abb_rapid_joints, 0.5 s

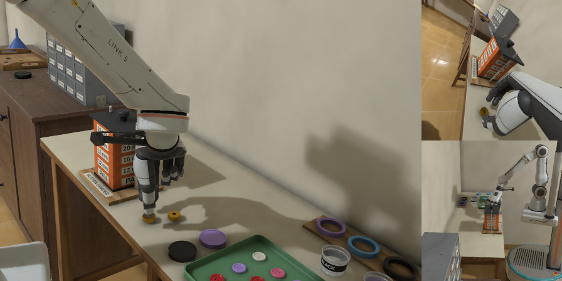R joints -18 -3 138 -110 -43 86, 401 242 855, 3 2 -100, 25 97 2, 37, tips 22 37 177, 34 95 178, 9 96 178, -14 57 94, -30 56 84. Torso joints 432. Base. Camera 179 -520 1331, 40 84 -38, 92 -39 9
MoveAbsJ [-17.7,-2.9,138.3,-109.5,-42.7,86.2], vmax, fine, tool0;
g_MoveTo 36.7;
Set_thumb [21.6,37.5,176.7];
Set_index [33.8,95.3,178.4];
Set_middle [8.8,95.6,177.9];
Set_ring [-14.1,56.7,93.8];
Set_little [-30.0,55.5,84.2];
Set_torso [432.4];
Set_base [0.0,0.0,0.0];

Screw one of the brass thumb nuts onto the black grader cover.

MoveAbsJ [-17.4,1.2,139.8,-102.8,-39.6,75.7], vmax, fine, tool0;
g_MoveTo 36.8;
Set_thumb [21.5,37.6,176.7];
Set_middle [8.8,95.1,177.9];
Set_ring [-14.2,56.7,94.0];
Set_little [-29.7,55.6,84.0];
